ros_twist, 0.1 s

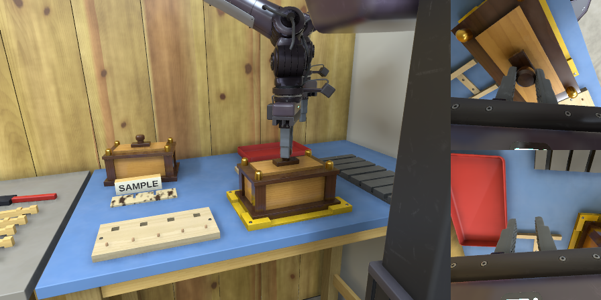R 524 -6 170, 0 0 -100, -95 -31 0, 27. L 249 118 144, 0 0 -100, -89 45 0, 27. Base. Camera -393 313 351, 95 -7 -29, -8 -100 -4

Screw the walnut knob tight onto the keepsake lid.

right_twist: {linear: {x: 0.000, y: 0.000, z: 0.000}, angular: {x: 0.00, y: 0.00, z: 0.00}}
right_gripper: {position: 0.027}
left_twist: {linear: {x: -0.002, y: 0.007, z: -0.001}, angular: {x: 0.00, y: -0.02, z: -2.26}}
left_gripper: {position: 0.017}
cmd_vel: {linear: {x: 0.000, y: 0.000}, angular: {z: 0.00}}
